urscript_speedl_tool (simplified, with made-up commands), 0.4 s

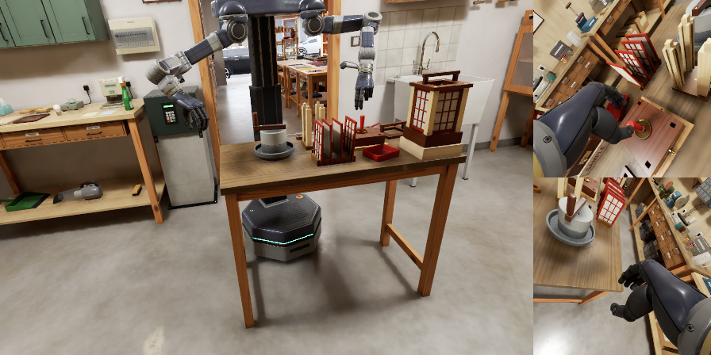R -293 300 1124, 0 100 0, 96 0 -29, 43, tips 15 18 124, 21 76 125, 4 77 125, -12 77 122, -27 79 109. L 397 322 1357, -1 100 -4, 32 4 95, 42, tips 15 -18 124, 24 -76 125, 6 -76 125, -10 -41 61, -22 -40 55. Base. Camera 1303, -3 43 90, 100 8 0

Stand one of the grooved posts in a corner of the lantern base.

right: speedl(in_tool([0.000, 0.000, 0.000, 0.00, 0.00, 0.00]), a=5)
right: rq_move(141)
right: set_thumb([0.000, 0.000, 0.000])
right: set_index([0.000, 0.000, 0.000])
right: set_middle([0.000, 0.000, 0.000])
right: set_ring([0.000, 0.000, 0.000])
right: set_little([0.000, 0.000, 0.000])
left: speedl(in_tool([0.170, -0.080, -0.089, -0.03, -0.02, -0.51]), a=5)
left: rq_move(140)
left: set_thumb([0.000, 0.000, 0.000])
left: set_index([0.000, 0.000, 0.000])
left: set_middle([0.003, -0.001, 0.003])
left: set_ring([0.000, -0.001, 0.009])
left: set_little([0.001, -0.001, 0.005])
set_base([0.000, 0.000, 0.000])
